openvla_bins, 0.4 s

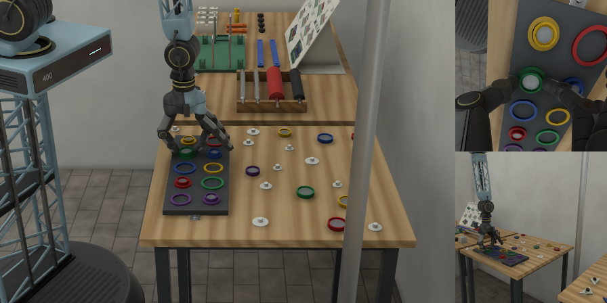R -114 -15 1851, 0 87 49, 99 -8 14, 36, tips 0 -31 176, 30 115 164, 0 28 177, -30 116 164. Camera 934, 0 -87 -49

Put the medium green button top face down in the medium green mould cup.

128 122 125 128 128 128 71 128 125 128 128 128 128 128 130 128 128 128 128
